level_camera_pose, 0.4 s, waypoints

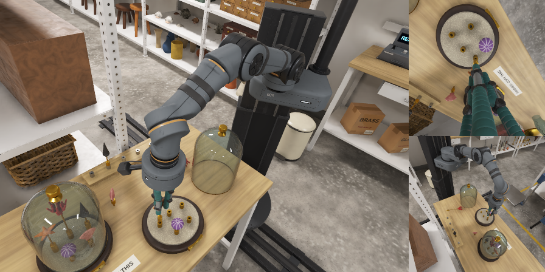R -49 622 412, -4 100 4, 75 6 -66, 16. Base. Camera 759, 8 65 76, 99 -12 0
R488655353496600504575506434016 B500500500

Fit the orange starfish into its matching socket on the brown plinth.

R488658353496600504575506434012
